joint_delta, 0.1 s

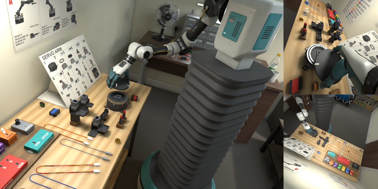R joints -11 32 105 37 -53 -10, 396 -351 110, 3 1 -100, 96 27 3, 96, tips 15 -21 119, 22 112 121, 5 112 122, -12 108 120, -28 105 102. Torso joints 450. Base. Camera 897 582 758, -49 -68 -55, -86 48 17

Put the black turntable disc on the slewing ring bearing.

R536413504429452484500t496517504i499475506m500486502r501497501l500500500 B500500500
